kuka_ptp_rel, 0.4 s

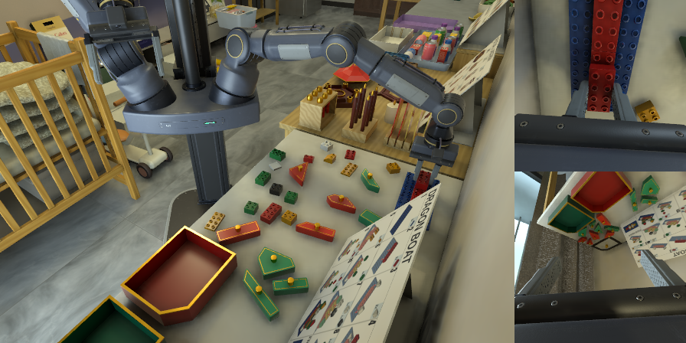R joints -13 13 27 100 -48 51 45, 493 -52 437, 63 12 -77, -19 98 0, 110. L joints 43 65 -28 35 14 66 90, 446 686 48, 0 0 -100, -56 -83 0, 30. Torso joints 544. Base. Camera 1154 158 692, -78 4 -63, 8 100 -3

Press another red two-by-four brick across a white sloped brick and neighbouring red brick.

R: PTP_REL {A1 -0.08, A2 0.30, A3 -0.02, A4 -0.29, A5 -0.10, A6 0.13, A7 0.01}
L: PTP_REL {A1 0.69, A2 2.01, A3 0.19, A4 -1.76, A5 0.16, A6 -0.30, A7 0.20}
L: GRIP(0.4)
